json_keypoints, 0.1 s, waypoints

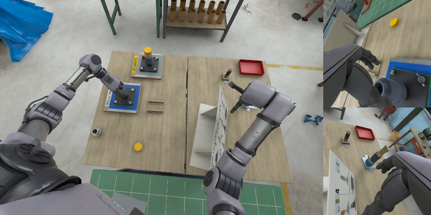R 621 -128 317, -13 -4 -99, 94 -33 -11, 96, tips 15 -12 123, 26 105 124, 5 106 125, -16 106 122, -40 102 103. L 395 481 156, 25 -4 -97, 19 98 1, 80, tips 15 1 124, 25 -94 125, 5 -94 125, -11 -40 66, -27 -37 59. Base. Camera 206 32 924, 30 21 -93, 57 -82 0
{"right": {"points": [636.2, -123.6, 435.9, 566.5, -109.1, 323.2, 675.4, -146.8, 310.7], "thumb": [15.0, -12.1, 123.1], "index": [25.9, 105.4, 124.4], "middle": [5.0, 106.3, 125.3], "ring": [-16.1, 106.2, 121.7], "little": [-39.7, 102.0, 103.2]}, "left": {"points": [365.0, 486.7, 271.7, 404.7, 530.6, 156.0, 385.3, 432.3, 155.4], "thumb": [15.4, 1.0, 123.8], "index": [24.8, -94.3, 125.4], "middle": [5.0, -94.2, 125.4], "ring": [-11.3, -40.2, 65.9], "little": [-27.0, -37.5, 59.2]}, "base": [0.0, 0.0, 0.000]}

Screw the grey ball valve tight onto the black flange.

{"right": {"points": [635.6, -124.3, 435.9, 565.8, -109.7, 323.3, 674.8, -147.5, 310.7], "thumb": [15.0, -12.0, 123.1], "ring": [-16.1, 106.2, 121.8]}, "left": {"points": [385.7, 476.3, 277.5, 397.0, 526.2, 158.0, 379.4, 427.7, 157.0], "thumb": [15.5, 0.9, 123.8], "index": [24.9, -94.1, 125.4], "middle": [5.0, -94.0, 125.0], "ring": [-11.4, -39.6, 65.5], "little": [-27.4, -37.6, 58.6]}}
